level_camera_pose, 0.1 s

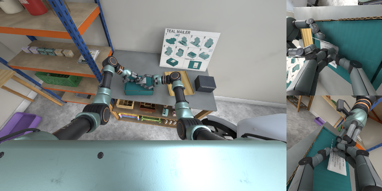R -9 584 449, -93 35 15, -12 -65 75, 16, tips 0 -17 146, 12 16 146, -12 16 146. L -51 606 478, 65 76 3, -76 65 -2, 0, tips 0 -1 142, 12 -6 147, -12 -6 147. Base. Head 0 60. Camera 688, 0 87 50, 100 0 0
R498646362407535515488435575016t500500500i500500500m500500500 L487652369565576503424565498000t500500500i500500500m500500500 B500500500 E500500

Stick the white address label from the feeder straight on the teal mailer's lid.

R498646362407535515488436576017i500501500 L487654369564577502423564497000t500500501i500505498m500508497
